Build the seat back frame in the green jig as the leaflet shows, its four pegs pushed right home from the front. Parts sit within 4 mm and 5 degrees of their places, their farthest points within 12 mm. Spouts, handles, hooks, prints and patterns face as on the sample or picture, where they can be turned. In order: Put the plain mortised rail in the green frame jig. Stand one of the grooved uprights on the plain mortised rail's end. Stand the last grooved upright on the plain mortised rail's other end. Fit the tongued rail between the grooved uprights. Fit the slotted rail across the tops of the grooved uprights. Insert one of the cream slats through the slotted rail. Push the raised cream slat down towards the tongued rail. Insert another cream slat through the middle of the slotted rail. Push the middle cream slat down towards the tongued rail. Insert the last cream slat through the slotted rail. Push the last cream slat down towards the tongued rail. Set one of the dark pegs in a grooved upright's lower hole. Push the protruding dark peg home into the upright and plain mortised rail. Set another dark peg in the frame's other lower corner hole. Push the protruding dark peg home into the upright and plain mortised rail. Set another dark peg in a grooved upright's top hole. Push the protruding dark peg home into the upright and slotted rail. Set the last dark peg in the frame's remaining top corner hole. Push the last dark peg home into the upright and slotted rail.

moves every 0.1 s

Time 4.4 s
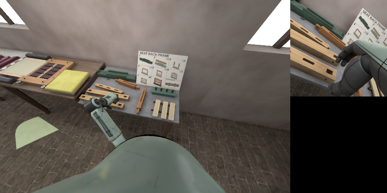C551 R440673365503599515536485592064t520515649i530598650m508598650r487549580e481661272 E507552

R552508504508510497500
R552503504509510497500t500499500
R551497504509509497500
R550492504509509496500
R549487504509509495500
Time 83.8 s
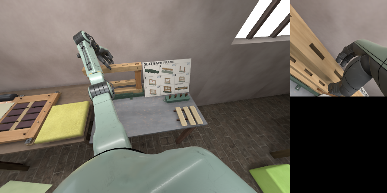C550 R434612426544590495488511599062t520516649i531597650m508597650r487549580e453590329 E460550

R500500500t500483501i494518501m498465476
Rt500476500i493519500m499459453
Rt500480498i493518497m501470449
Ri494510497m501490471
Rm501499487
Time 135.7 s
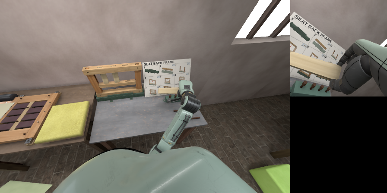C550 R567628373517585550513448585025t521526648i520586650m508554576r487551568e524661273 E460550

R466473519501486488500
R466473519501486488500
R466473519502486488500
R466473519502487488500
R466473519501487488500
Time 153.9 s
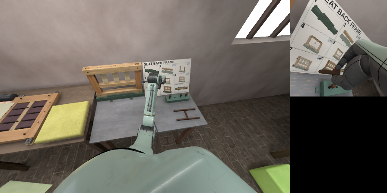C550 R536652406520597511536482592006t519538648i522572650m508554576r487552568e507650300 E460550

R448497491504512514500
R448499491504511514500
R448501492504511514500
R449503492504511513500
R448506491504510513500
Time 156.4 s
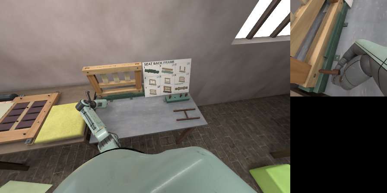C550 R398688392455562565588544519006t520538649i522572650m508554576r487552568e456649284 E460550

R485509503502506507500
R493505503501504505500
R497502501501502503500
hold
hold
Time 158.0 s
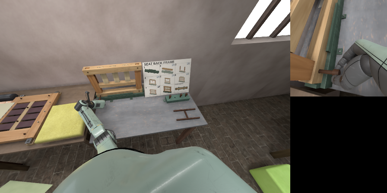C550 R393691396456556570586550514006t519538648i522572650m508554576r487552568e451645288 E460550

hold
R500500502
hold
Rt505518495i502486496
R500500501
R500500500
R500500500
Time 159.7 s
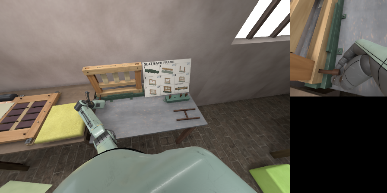C550 R394691396456556570585550514009t520536649i521576651m508554576r487552568e451645288 E460550

Rt500494500i499505500m500500502r500498505
Rt499496500m500499508r500497508
Rt499500500i500501500m500499505r500497508
R501500497t500501500m499499508r500499506
R501500492t500501500i500499500m499500507r500500504
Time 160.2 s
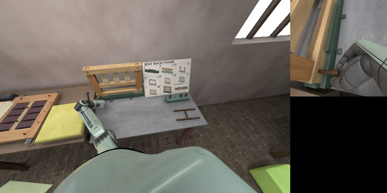C550 R394691395456556570585550514014t519532649i520580651m508552585r487548578e452646287 E460550

R502500488
R502500487
R501500490m500500501
hold
hold
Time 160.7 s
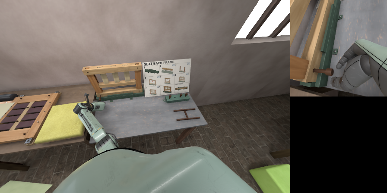C550 R394691391456556570585550514014t519533649i521580651m508552589r487549579e454649283 E460550

hold
hold
Rt500502500i500497500
Rt500505500i500493500
Rt500505500
Rt500505500i501493500
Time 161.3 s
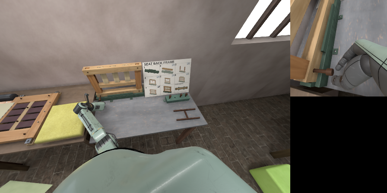C550 R394691391456556570585550514006t519537649i521573651m508552589r487549579e454649283 E460550

Rt500504500i501493500
Rt500504500i501493500
Rt500505500i501493500
Rt500505500i501494499
Rt500505500
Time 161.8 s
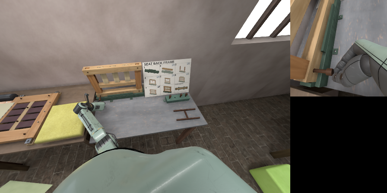C550 R394691391456556570585550514000t520544649i523563650m508552589r487549579e454649283 E460550

Rt500505500
Rt500505500
Rt500505498i500496499
R500501500t500508497i501491497m500500496r500500496
Rt501504499i501495499
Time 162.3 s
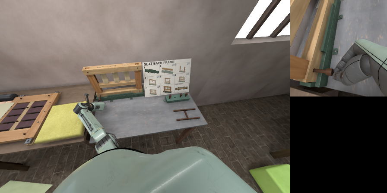C550 R394691391456556570585550514000t519548648i522562650m508552587r487549577e454649284 E460550

Rt501504499i501496499m500500496
Rm500500496r500501497
hold
Rt500504499
R500500502
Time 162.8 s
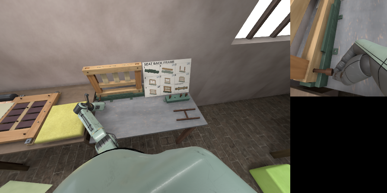C550 R394691391456556570585550514000t519547649i523562650m508552582r487550573e454649284 E460550

R500499504t500503499
R500499505
R499499505
R498498506t502518493i503482493
R497497507t504533485i506468484m500500499r500500499
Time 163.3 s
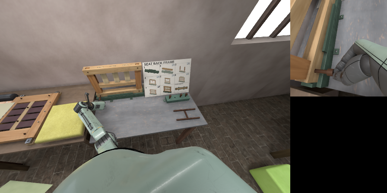C549 R394691393456557570586550513000t519548648i523561650m508552582r487550573e453648285 E460550

R497498508t506541478i508460476m500501497r500501497
R497498510m501500497
R497498511t507539479m501500497r500501497
R497498512m500501497r500501497
R497499512
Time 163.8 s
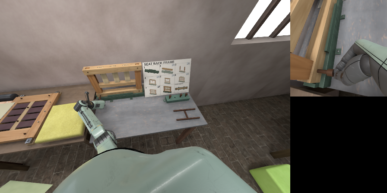C549 R394691395456557570586550513000t517550648i523560650m508554577r487551569e451646288 E460550

R497499512m500501498
hold
Rt507532484i507467482m500501497r500501497
Rt506525488i506475487m500501497
Rt504517492i504482492m500501497
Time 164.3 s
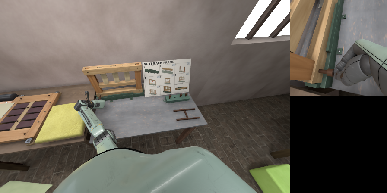C549 R393691396456557570586550513000t517549647i523560650m508555573r487552565e451645289 E460550

R498499507t503509496i503490496m500501497r499501497
R498499510t502501499i502498500m500501497
R497498513t502499499i502501500m500499502r500500501
R497498515m500498506r500499505
R497499515m500498508r500498506
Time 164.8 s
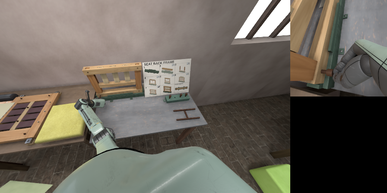C549 R393691399456557570586550513000t518544647i524559649m508554576r486551567e450643291 E460550

R497498515m500499506r500498505
R497498514t500503499m500499504r500499504
R497498514
R496498515m500500502
R496498515t501503499
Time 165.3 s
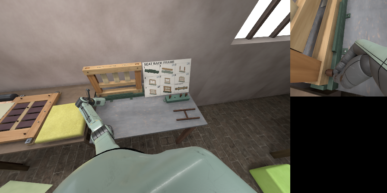C549 R392691403456557570586550513000t518544647i524559649m508553582r486550572e448639294 E460550

R497498514
R497497513r500500501
R497497512
R496497512
R496497512i500504501
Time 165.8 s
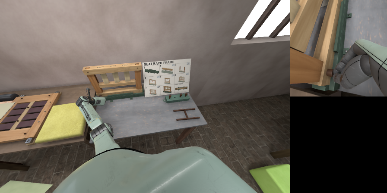C549 R392691405457557570586550513000t518544647i524558649m508553582r486550573e447637296 E460550

hold
hold
R497497507
R498497502
R500498495
R501498489
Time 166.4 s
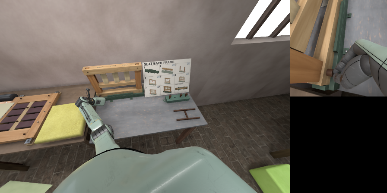C550 R392690403456557570586550513000t518544647i524559650m508553582r486550573e449640293 E460550

R501499486
R501500487
R500500493
hold
R501500501
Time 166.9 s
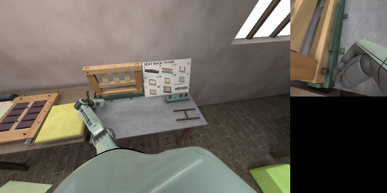C550 R393690398456556570586550514000t518544647i524559649m508553582r486550573e450643289 E460550

hold
hold
R504499500499499498500t500498500i499508502m500500502r500499501
R510500500498497496500t501489501i498522504m500499505r501499504
R519500502496496494500t500484501i498520501m500500507r501499506
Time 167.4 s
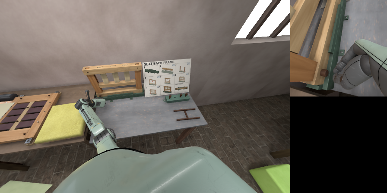C550 R395690398456559568587548515000t518541647i524565651m508552584r486549575e452644289 E460550

R529500505495497492500t500486501i496523501
R538499508495497491500t500493500r500500503
R544500509494496490500t501498500i499505499
R549499509493496489500t501501500i500499498
R551498509493496489500i500498499
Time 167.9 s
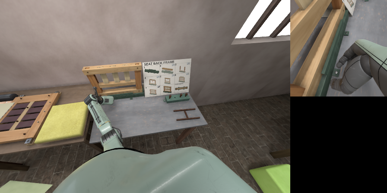C550 R416691402463573558593534517021t519528648i521584651m508553589r487549580e460648291 E460550

R551497510493496489500
R551498509493496488500i499500500
R551498508492496488500
R551497508492496489500
R551496508492495489500
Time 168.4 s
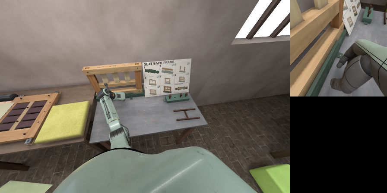C550 R445690406476587544596516521020t519529648i520584651m508553589r487549580e470649295 E460550

R552496506491495489500t500501501
R552496506491495490500
R551495506491495490500
R551495506491495490500
R551495505490494490500
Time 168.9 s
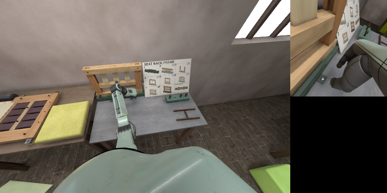C550 R474688409490596526595502530019t519530649i520584651m508553589r487549580e479648300 E460550

R551495504490493491500
R551494504490493491500
R551494504490493492500
R551494504490492492500
R551494503491492492500
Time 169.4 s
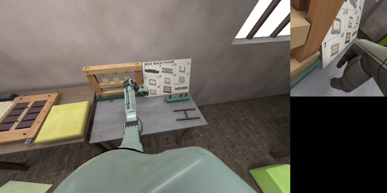C550 R503685410503600506590495544019t519530649i520584651m508553589r487549580e488645306 E460550

R551494503491492492500
R551494503490491493500
R551494502490490494500
R551494503491490494500
R552494502491490494500
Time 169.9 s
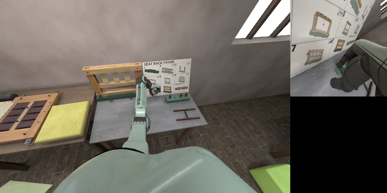C550 R532682411516598489580494560019t519530649i520584651m508553589r487549580e500641311 E460550

R551494502492490494500
R551494502492489495500
R548496502492490496500
R543496503494491496500
R535499503495491497500
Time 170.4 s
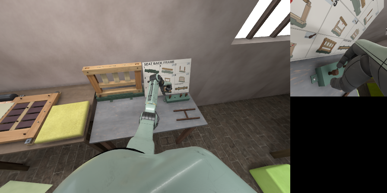C550 R559679412528593478566498575019t519530649i520584651m508553589r487549580e511636315 E460550

R528501502496492497500
R518503501497495497500
R508504501498497497500
R502502501499498498500
hold
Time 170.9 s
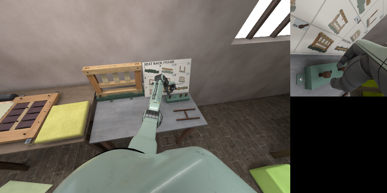C550 R569680413534591475559500581019t519530649i520584651m508553589r487549580e516633317 E460550

hold
hold
R501506499
R501513499
R502517498
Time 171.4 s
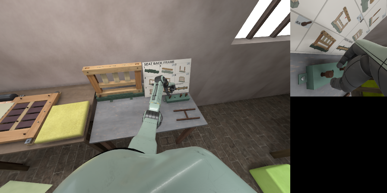C550 R569684413534591475559500581019t519530649i520584651m508553589r487549580e516634316 E460550

R502518498
R502516498
R501513499
R500507500
hold
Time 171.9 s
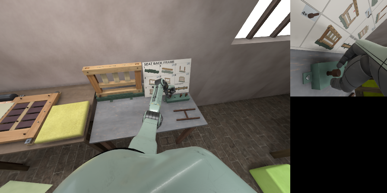C550 R570691412534591475559500581019t519530649i520584651m508553589r487549580e516634316 E460550

R500500500
hold
Rt500503500i500498500
Rt501506500i501495500
Rt500509500i501491500
Rt500505500i501495500
Rt500505500i501495500
